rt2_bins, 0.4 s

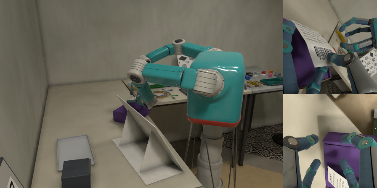R 542 -258 970, 24 -4 -97, -56 81 -17, 55, tips 0 -34 123, 34 0 123, 0 34 123, -34 0 123. L 489 -124 964, 61 -76 -23, 31 -4 95, 0, tips 0 4 122, 75 0 121, 0 -4 122, -75 0 122. Base. Camera -53 1309 1538, 32 -88 -34, -94 -34 -1

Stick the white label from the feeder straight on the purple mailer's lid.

0 153 172 118 129 145 126 143 128 128 128 128 128 128 128 128 128 128 128 128 133 126 107 128 131 123 255 128 128 128 128 128 128 128 128 128 128 128 128 128 128 128
